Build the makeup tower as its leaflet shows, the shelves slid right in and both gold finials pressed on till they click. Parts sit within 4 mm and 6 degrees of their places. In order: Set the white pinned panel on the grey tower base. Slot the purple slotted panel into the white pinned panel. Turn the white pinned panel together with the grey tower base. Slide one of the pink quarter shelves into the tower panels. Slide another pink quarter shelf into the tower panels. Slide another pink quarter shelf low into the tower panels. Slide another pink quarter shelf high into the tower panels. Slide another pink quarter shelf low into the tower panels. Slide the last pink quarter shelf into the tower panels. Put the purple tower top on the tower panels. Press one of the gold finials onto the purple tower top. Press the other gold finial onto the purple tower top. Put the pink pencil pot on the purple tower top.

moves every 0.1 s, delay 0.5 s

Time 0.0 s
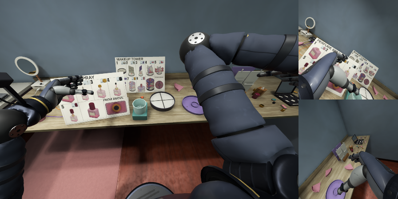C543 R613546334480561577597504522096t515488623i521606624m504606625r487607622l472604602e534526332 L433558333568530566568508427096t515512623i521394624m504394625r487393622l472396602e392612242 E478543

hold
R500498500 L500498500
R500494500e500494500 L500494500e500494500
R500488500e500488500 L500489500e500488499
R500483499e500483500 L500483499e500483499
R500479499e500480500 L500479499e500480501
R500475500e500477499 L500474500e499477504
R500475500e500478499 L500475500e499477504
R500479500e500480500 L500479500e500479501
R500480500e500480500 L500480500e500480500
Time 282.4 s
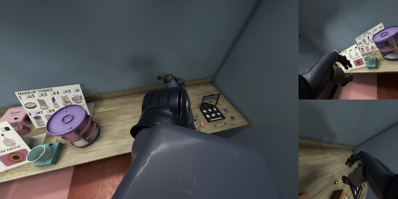C550 R563645402530595495566483573036t515521624i524572625m506572625r490540566l479539559e547623309 L374600216471590531562543434022t515471624i524435625m506435625r490459566l479461560e444613135 E427550

R508541497498504501500
R501544499
R500539500
R500529500
R500519500
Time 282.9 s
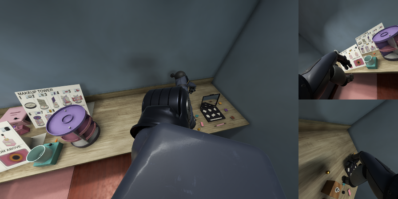C550 R581655395515595474586500551036t515521624i524572625m506572625r490540566l479539559e547621315 L374600216471590531562543434022t515471624i524435625m506435625r490459566l479461560e443613135 E427550

R500509500
hold
R499500500
hold
hold
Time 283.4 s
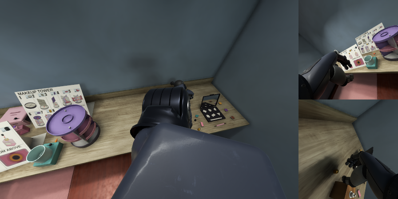C550 R581673394516595473586500551036t515521624i524572625m506572625r490540566l479539559e543623314 L374600216471590531562543434022t515471624i524435625m506435625r490459566l479461560e444613135 E427550

hold
R500509499
R500518498
R499520498
R499518499
R500516500
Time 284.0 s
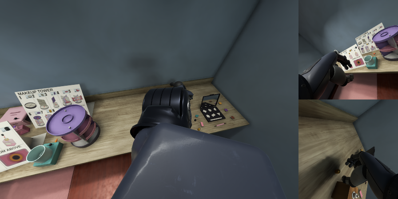C550 R581674394516595473586500551036t515521624i524572625m506572625r490540566l479539559e543623314 L374600216471590531562543434022t515471624i524435625m506435625r490459566l479461560e444613135 E427550

R500513500
R500507500
hold
R500500500
hold
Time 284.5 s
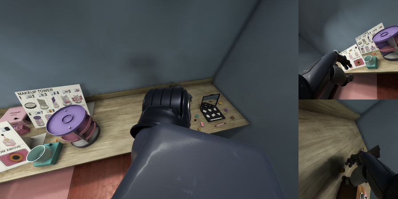C550 R581683394516595473586500551036t515521624i524572625m506572625r490540566l479539559e541624315 L374600216471590531562543434022t515471624i524435625m506435625r490459566l479461560e444613135 E427550

E502500
E517500
E545499
E580498
E610498
E628498
E632498
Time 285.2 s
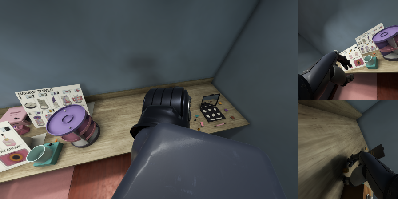C550 R582686393516595473586500550036t515521624i524572625m506572625r490540566l479539559e541624315 L374600217471590531562543434022t515471624i524435625m506435625r490459566l479461560e443613135 E427550

E620498
E594498
E558499
hold
hold
